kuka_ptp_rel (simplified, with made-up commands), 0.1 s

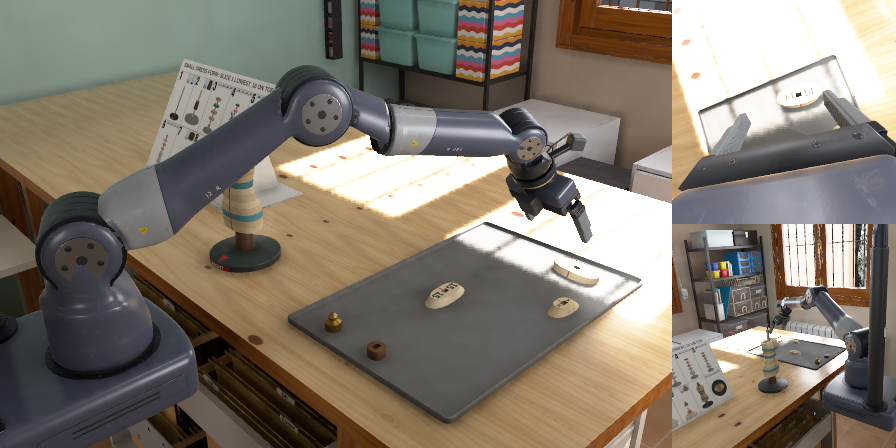R joints 24 70 30 14 50 -25, 784 -279 107, 55 -5 -84, -8 -100 0, 107. Torso joints 589. Base. Camera -228 -888 647, 58 69 -43, 76 -65 -3

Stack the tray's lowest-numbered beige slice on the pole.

PTP_REL {A1 0.43, A2 2.62, A3 -3.05, A4 0.94, A5 -0.77, A6 -0.45}
